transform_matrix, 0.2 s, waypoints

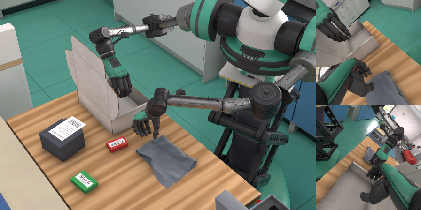R 368 -404 133, 1 1 -100, 32 95 1, 50, tips 15 14 125, 21 79 126, 4 79 125, -12 80 121, -27 81 110. L 448 -210 60, 5 15 -99, 30 94 16, 24, tips 15 -27 124, 21 -67 125, 4 -66 125, -12 -67 122, -28 -69 109. Base. Camera 1397 463 1144, -64 -44 -63, -56 83 0
right matrix: -0.949 0.316 0.005 0.368 0.316 0.949 0.011 -0.404 -0.001 0.012 -1.000 0.133; gripper: 0.050; thumb: 0.015 0.014 0.125; index: 0.021 0.079 0.126; middle: 0.004 0.079 0.125; ring: -0.012 0.080 0.121; little: -0.027 0.081 0.110
left matrix: -0.952 0.302 0.052 0.448 0.307 0.939 0.154 -0.210 -0.003 0.162 -0.987 0.060; gripper: 0.024; thumb: 0.015 -0.027 0.124; index: 0.021 -0.067 0.125; middle: 0.004 -0.066 0.125; ring: -0.012 -0.067 0.122; little: -0.028 -0.069 0.109
base: 0.000 0.000 0.000

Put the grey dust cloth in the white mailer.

right matrix: -0.949 0.316 0.006 0.382 0.316 0.949 0.010 -0.370 -0.002 0.011 -1.000 0.134; gripper: 0.049; thumb: 0.015 0.015 0.125; ring: -0.012 0.080 0.122
left matrix: -0.982 0.185 0.035 0.458 0.188 0.974 0.128 -0.190 -0.010 0.132 -0.991 0.093; gripper: 0.025; thumb: 0.015 -0.026 0.124; middle: 0.004 -0.067 0.126; ring: -0.012 -0.067 0.121
